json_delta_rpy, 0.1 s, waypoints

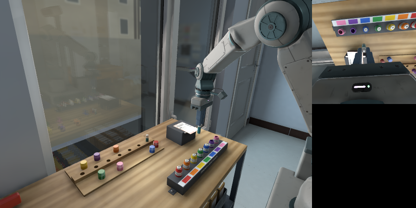R -53 -446 157, 0 0 -100, 100 0 0, 13. Base. Camera 610 -119 485, -70 -63 -33, -67 74 2

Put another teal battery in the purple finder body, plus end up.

{"arm": {"position": {"x": -36.7, "y": 47.7, "z": -15.0}, "rotation": {"roll": -0.5, "pitch": -0.5, "yaw": -0.1}, "grip": 0.07}}
